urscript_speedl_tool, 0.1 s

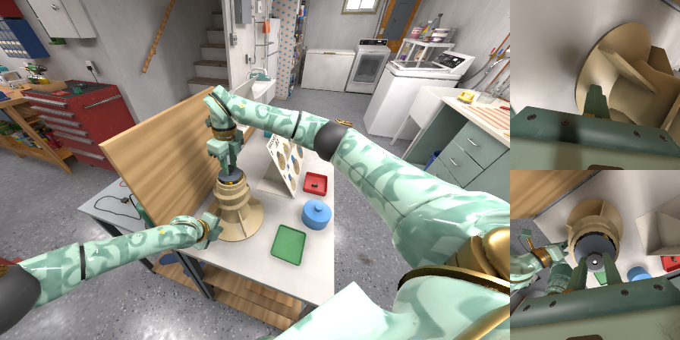R -85 367 437, 0 100 0, 58 0 82, 29. L -138 604 348, 29 81 51, 40 -59 70, 0. Base. Head -26 41. Camera 1454, 0 65 76, 100 0 0

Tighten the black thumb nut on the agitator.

speedl(in_tool([0.000, 0.000, 0.000, 0.00, 0.00, 0.00]), a=5) # right
rq_move(255) # right
speedl(in_tool([0.000, 0.000, 0.000, 0.00, 0.00, 0.00]), a=5) # left
rq_move(253) # left
set_base([0.000, 0.000, 0.00])
set_head([0.00, 0.00])
